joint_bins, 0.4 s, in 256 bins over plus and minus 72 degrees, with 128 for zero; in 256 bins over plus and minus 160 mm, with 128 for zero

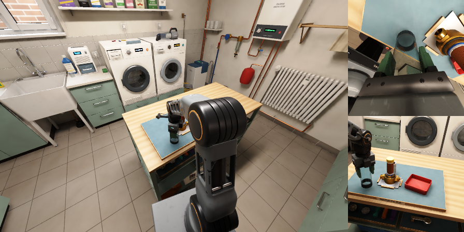R joints 1 14 112 0 54 -61, 465 -8 121, 0 0 -100, 87 -50 0, 57. Torso joints 470. Camera 20 140 656, 72 -24 -66, -31 -95 0

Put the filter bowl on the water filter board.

128 129 128 128 127 128 131 128
